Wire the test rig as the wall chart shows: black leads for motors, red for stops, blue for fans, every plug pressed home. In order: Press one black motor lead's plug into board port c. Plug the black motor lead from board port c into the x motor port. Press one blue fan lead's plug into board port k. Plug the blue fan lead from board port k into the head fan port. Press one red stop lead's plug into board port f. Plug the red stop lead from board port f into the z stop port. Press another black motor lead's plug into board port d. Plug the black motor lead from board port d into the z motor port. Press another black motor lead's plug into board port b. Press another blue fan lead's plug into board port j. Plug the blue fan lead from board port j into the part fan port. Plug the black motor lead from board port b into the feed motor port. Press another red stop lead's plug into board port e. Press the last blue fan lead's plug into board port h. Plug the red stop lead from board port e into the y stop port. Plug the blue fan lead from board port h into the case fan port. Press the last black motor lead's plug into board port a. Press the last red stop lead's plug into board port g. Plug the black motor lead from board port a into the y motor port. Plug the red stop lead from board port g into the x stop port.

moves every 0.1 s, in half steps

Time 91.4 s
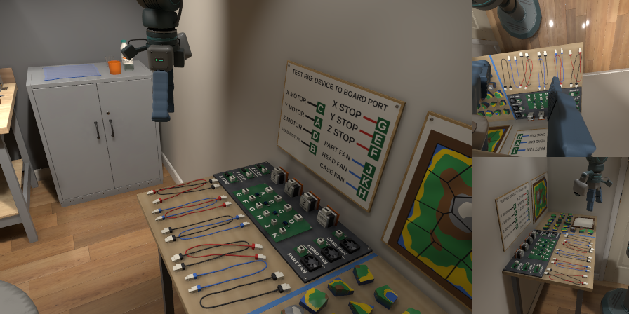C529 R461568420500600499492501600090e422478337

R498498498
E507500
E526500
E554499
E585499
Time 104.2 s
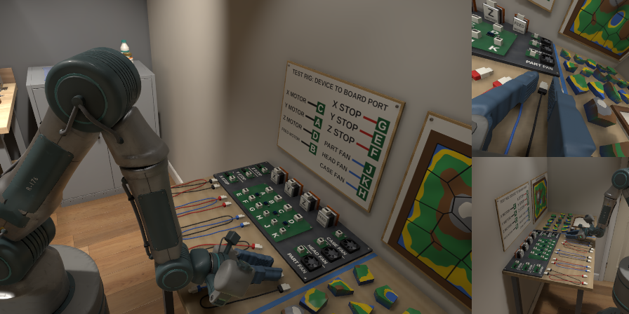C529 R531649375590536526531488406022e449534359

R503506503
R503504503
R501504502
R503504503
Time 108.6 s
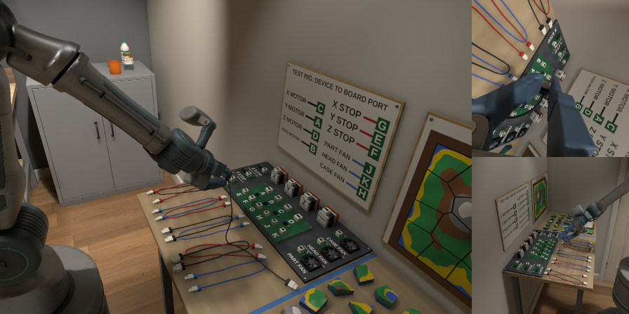C529 R497619435540565565536424554015e403516367

R483508530464460484500
R489510522466460485500
R491512513465460486500
R498514506465460485500
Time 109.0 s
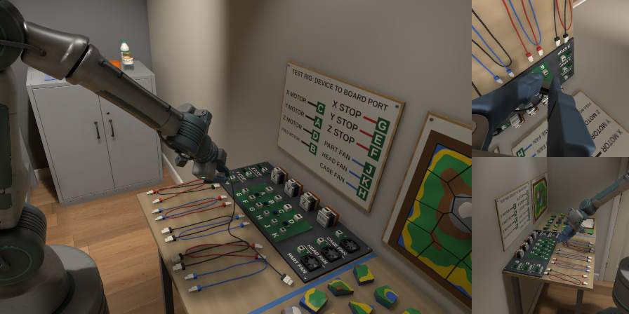C529 R495621440530577557509439578015e406516369

R510518501464460483500
R525522499464460483500
R545524498464462486500
R561526497464462486500
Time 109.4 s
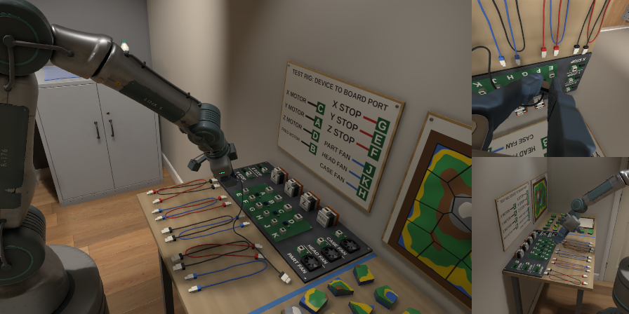C529 R502626440524587544479461589015e413518374

R579528498464462483500
R592530496465460481500
R603532494467462483500
R610534492468466485500
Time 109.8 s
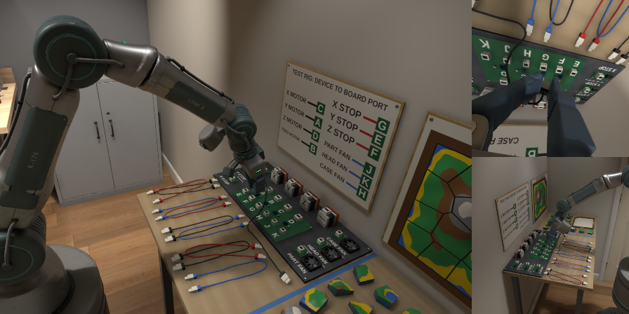C529 R522633440524593529450486586015e430525382

R601534491475474486500
R585530493484484491500
R561524498494494495500
R540520501
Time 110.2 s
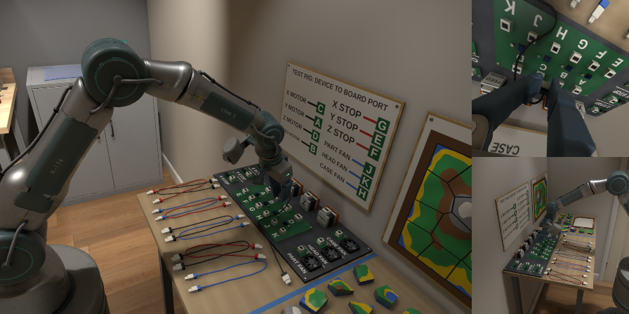C529 R538640439525594522441497581015e444535388

R519514502
R506508499
R498504499
R497504498
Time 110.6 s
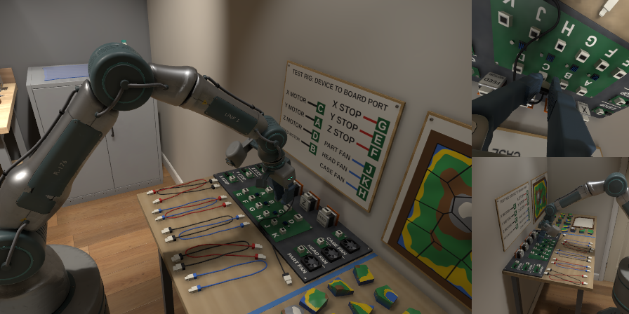C529 R540642440526594522441498581015e447537389

R497502498
hold
R498498499
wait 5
R499496494
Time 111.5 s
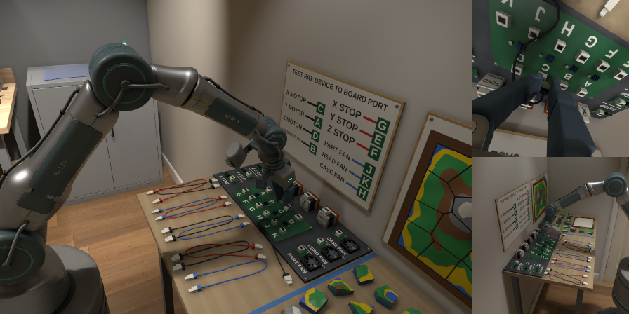C529 R540643440526594522441498581015e447537389

hold
hold
R497498498
hold
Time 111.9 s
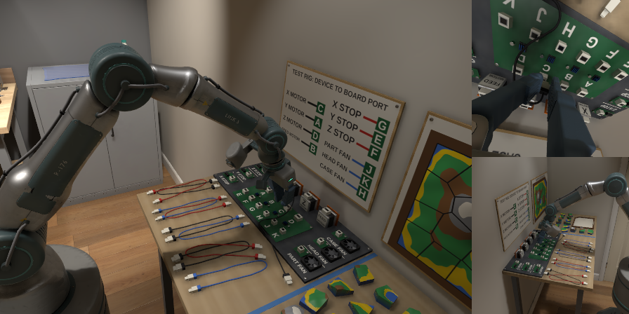C529 R540643439526594522441497581015e447537389

hold
R502496497500498497500
R508498493502498494500
R509500492502500494500
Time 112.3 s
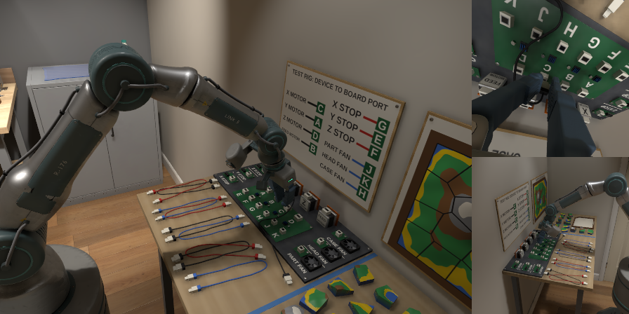C529 R541643439528593522441498580015e447537388

R508500493504500495500
R505502496502500497500
R501504496
R498506499
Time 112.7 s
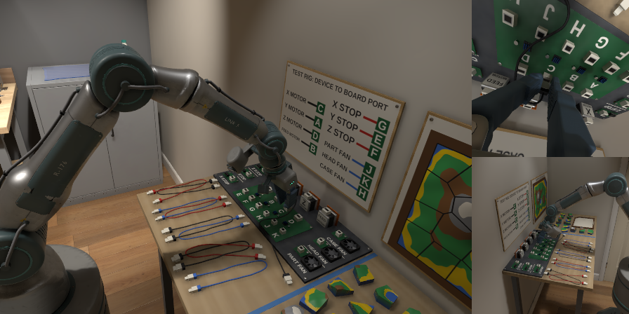C529 R542644438530592524441498580015e448537388

R498504499
R498504499
R497504498
R497506498
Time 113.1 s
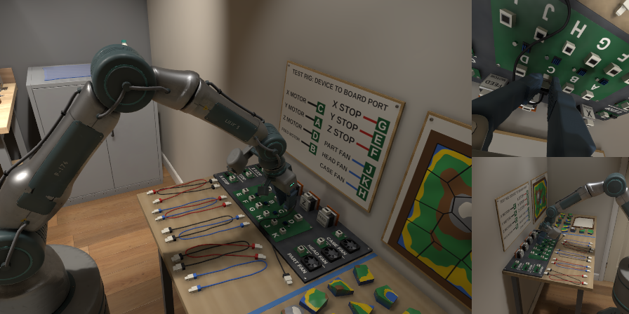C529 R542645438530592524441499580015e448537388

R497506498
R497506498
hold
hold
R498512499
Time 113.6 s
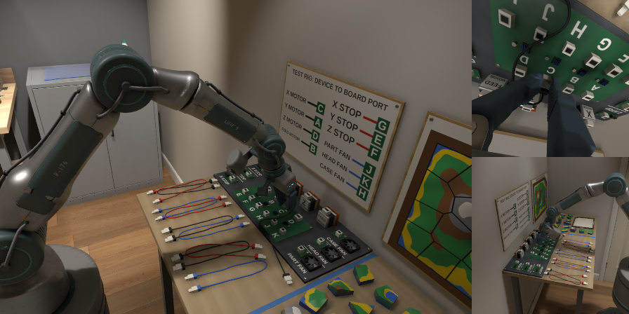C529 R542645438531592524441499580015e448537388

R498518499498500503500
R498526499
R500530497496500505500
R500526497
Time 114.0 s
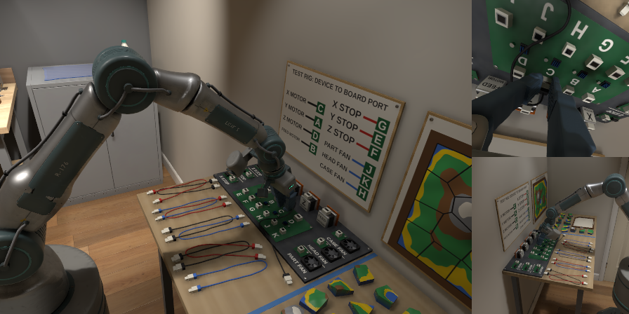C529 R542647438530592523441499580015e449538389

R498526496
hold
R498526496498500506500
hold
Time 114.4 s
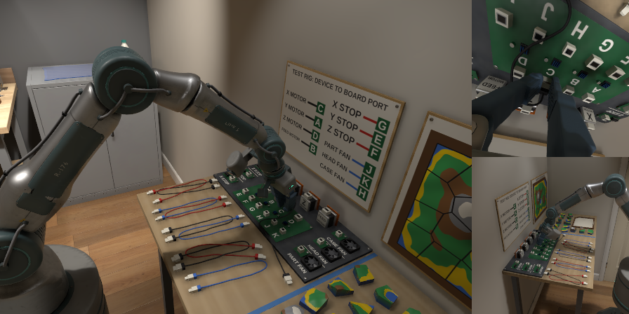C529 R543647438530592524440499580015e449539389

hold
R497512498498500503500
R497498498499500502500
R497494498
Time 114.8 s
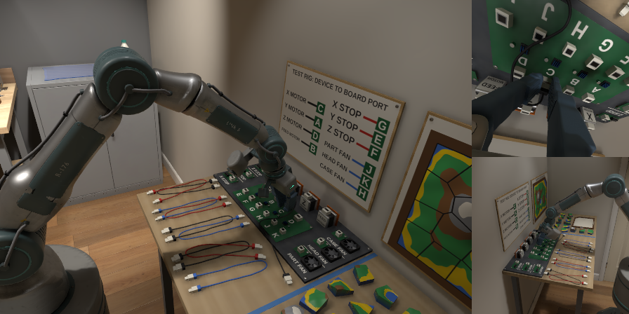C529 R543647438529593524440498580015e449538389

R497494498500500500510
R497492498498500499506
hold
hold
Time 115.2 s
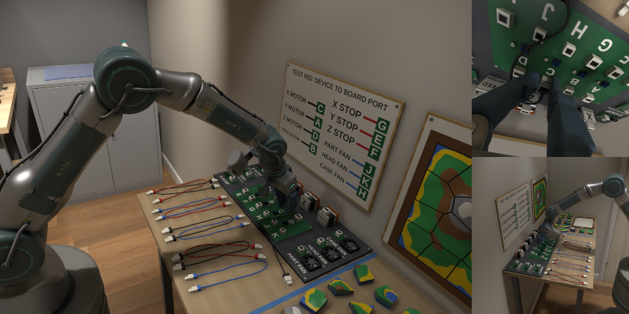C529 R542647438529593523440499580021e449538389

hold
R497496500
R496492502
R494478498502500497500
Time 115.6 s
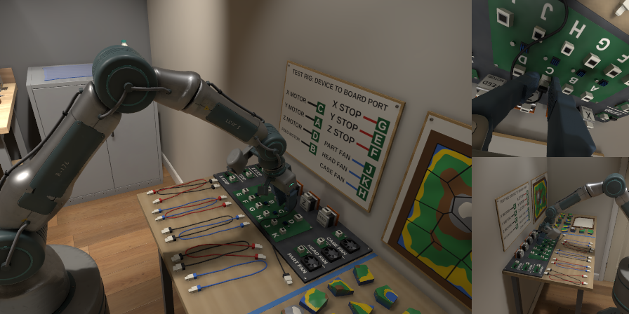C529 R542646439529593523440499580021e448538389

R492462494503502492500
R489440489504504485500
R486420482505506476500
R488408465510510463500
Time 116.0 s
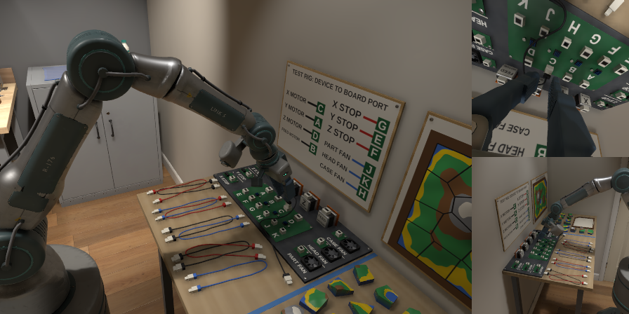C529 R540633436542587525443504582021e440531385

R492412444515514452479
R497442416517518452500
R502480392518522458500
R505516382518522469500
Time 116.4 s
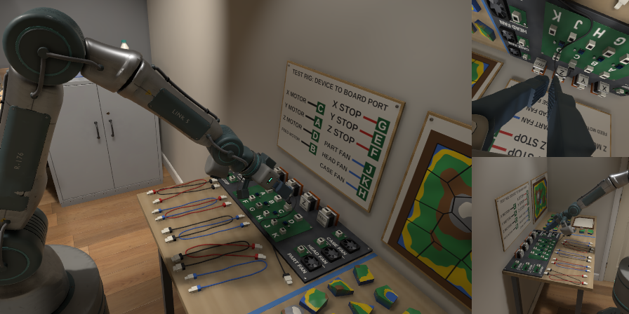C529 R540624419570566527457509590000e425522376

R503536379514520478500
R502550382512518487500
R498556390509518493500
R497556406508518496500
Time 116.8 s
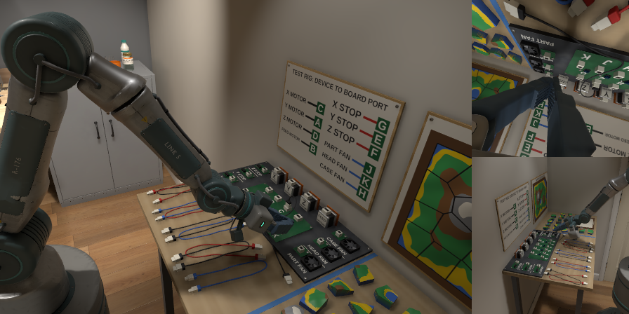C529 R540633398578558524467505594000e429523370

R496554421507516498500
R498548441506512502500
R497544458503508503500
R498532475501504504500
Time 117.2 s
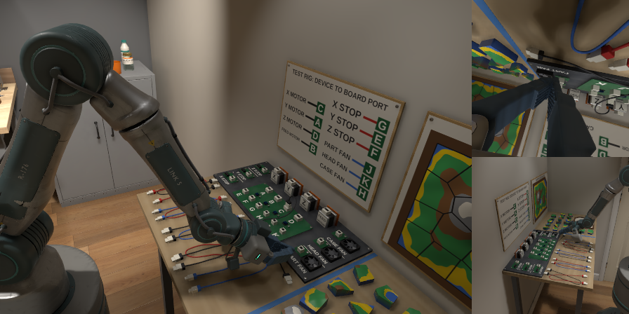C529 R540644385580557520475501597000e437526367

R497522487
R497510495500502502500
hold
hold
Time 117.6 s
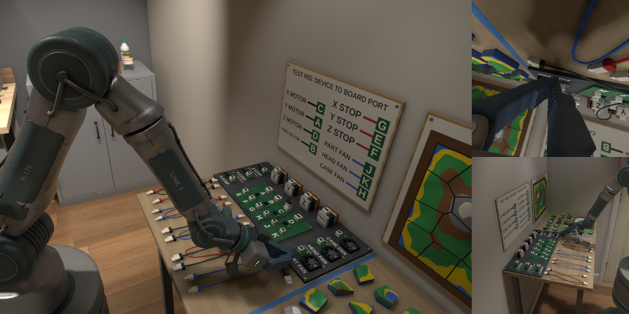C529 R539647384579558519476500597000e439528366

hold
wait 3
R500498502
hold
hold
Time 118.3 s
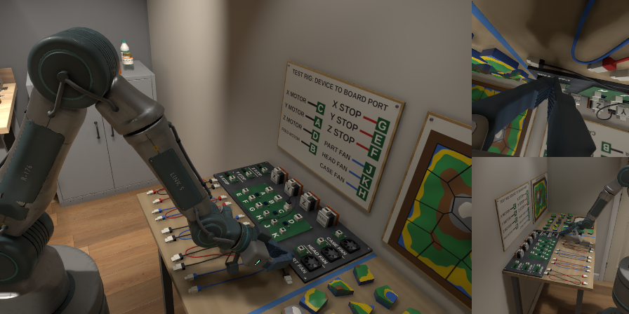C529 R539647384579558519477500597000e439528367

hold
R500500502
R501502504
R503506507
R503506505
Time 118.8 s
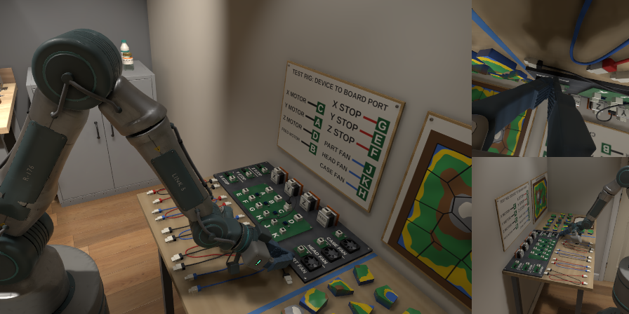C529 R540648385579558519477500597000e440528367

R501508502
R500508500
R498508500
R498506500
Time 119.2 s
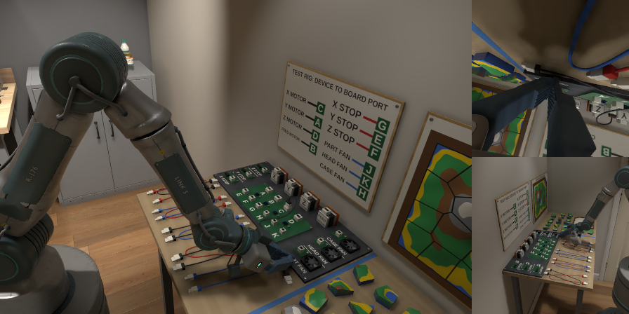C529 R540650385579558519477500597000e442530367

R496504499
R498504500
R498506500
R498506500
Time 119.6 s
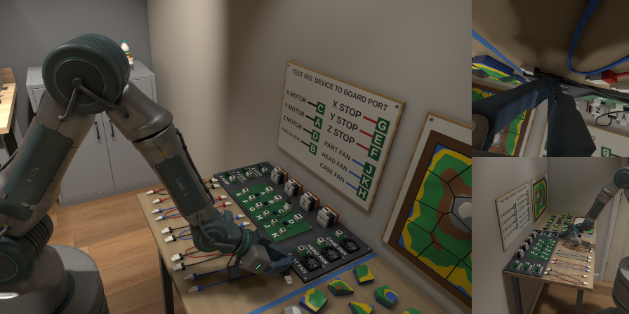C529 R540651385579558519477500597000e443530368

R498498500
hold
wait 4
R498496501
R494496501
